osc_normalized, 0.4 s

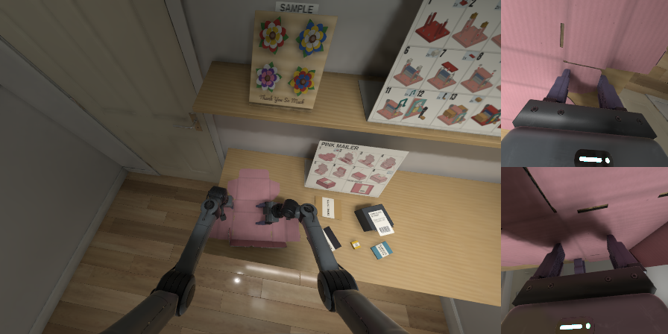R 404 -44 21, 2 64 -76, -100 3 0, 80. L 453 134 14, 0 -6 -100, 3 100 -6, 52. Base. Head 0 63. Camera 223 0 945, 45 0 -89, 0 -100 0

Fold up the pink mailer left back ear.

[0.000, 0.000, 0.000, 0.000, 0.000, 0.000, -0.70, 0.000, -0.001, 0.042, 0.000, 0.000, 0.000, -0.06, 0.000, 0.000, 0.000, 0.000, 0.000]
